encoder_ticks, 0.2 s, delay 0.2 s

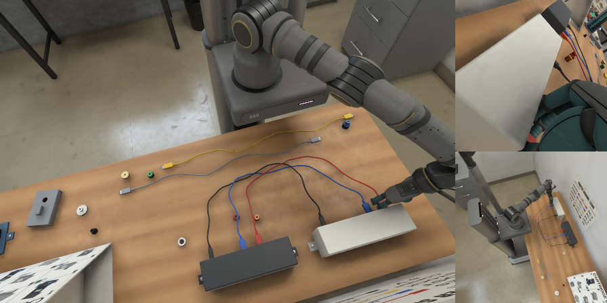R joints -29 91 35 34 119 -94 -31, 480 242 47, -1 -1 -100, -8 -100 1, 11, tips 9 29 103, 19 52 105, 3 53 106. Torso joints 583. Base. Camera 591 -180 769, -49 5 -87, 25 96 -8
1720,3078,2447,2436,3406,977,1696,11,9,29,103,19,52,105,3,53,106,583,0,0,2048

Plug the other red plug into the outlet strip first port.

1752,3023,2447,2563,3396,1018,1734,0,14,43,99,17,41,101,4,46,103,583,0,0,2048
